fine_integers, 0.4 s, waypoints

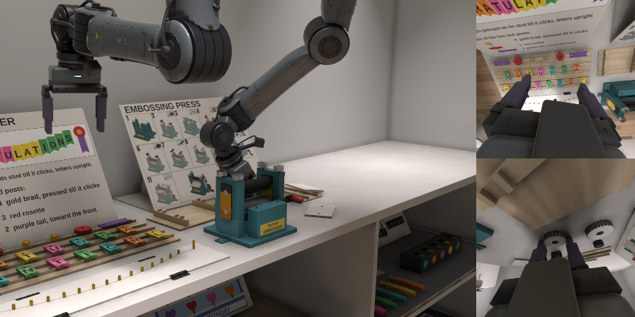R 331 -217 19, -15 -48 -87, 95 -30 0, 40. L 400 246 253, 10 0 -99, -29 -96 -3, 94. Base. Camera -635 790 413, 70 -69 -20, -70 -71 1
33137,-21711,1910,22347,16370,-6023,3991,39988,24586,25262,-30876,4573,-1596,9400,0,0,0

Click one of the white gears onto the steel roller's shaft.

32643,-21815,2818,22458,16562,-5869,2934,39986,24589,25265,-30876,4574,-1596,9400,-3,14,-1
